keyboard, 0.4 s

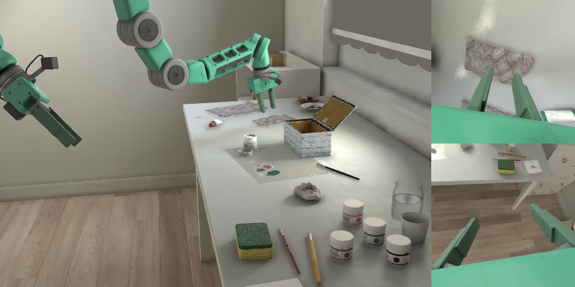R -292 278 935, 67 74 -10, 17 -28 -94, 104. L 180 455 1822, 16 98 12, -87 20 -45, 36. Base. Camera 502, -1 30 95, 100 3 0

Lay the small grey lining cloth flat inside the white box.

L> a9 f35 s2 k6 e1 j9
